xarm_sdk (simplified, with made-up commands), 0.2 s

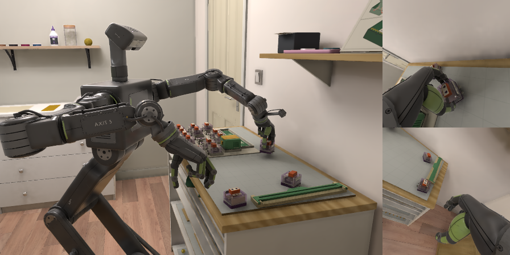R 422 -358 1000, 0 0 -100, 94 35 0, 67, tips 14 6 125, 24 88 126, 7 88 125, -10 41 66, -21 39 59. L 593 285 925, 0 0 -100, -30 -95 0, 52, tips 15 -14 125, 24 -81 125, 7 -81 125, -10 -40 60, -21 -39 54. Base. Camera 637 -1065 1339, -28 93 -24, 96 29 -1
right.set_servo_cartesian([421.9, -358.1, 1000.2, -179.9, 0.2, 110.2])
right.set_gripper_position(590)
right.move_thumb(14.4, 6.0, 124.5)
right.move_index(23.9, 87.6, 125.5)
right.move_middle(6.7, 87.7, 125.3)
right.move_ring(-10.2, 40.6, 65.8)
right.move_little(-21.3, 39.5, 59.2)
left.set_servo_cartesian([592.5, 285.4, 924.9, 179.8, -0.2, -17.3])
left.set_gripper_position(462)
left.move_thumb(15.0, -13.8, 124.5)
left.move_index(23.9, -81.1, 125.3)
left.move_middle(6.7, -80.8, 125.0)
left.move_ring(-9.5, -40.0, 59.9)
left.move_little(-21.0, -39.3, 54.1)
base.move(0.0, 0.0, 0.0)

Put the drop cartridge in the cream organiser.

right.set_servo_cartesian([421.6, -358.0, 1000.5, -179.9, 0.2, 110.2])
right.set_gripper_position(591)
right.move_thumb(14.5, 6.0, 124.6)
right.move_index(23.9, 87.4, 125.5)
right.move_middle(6.6, 87.6, 125.3)
right.move_ring(-10.3, 40.6, 65.2)
right.move_little(-20.9, 39.5, 59.4)
left.set_servo_cartesian([571.5, 286.3, 967.6, 179.8, -0.3, -22.2])
left.set_gripper_position(330)
left.move_thumb(16.0, -33.3, 121.0)
left.move_index(22.9, -72.1, 124.3)
left.move_middle(5.8, -70.3, 123.0)
left.move_ring(-9.6, -40.1, 58.7)
left.move_little(-21.0, -40.3, 52.1)
base.move(-0.1, 0.2, 0.0)
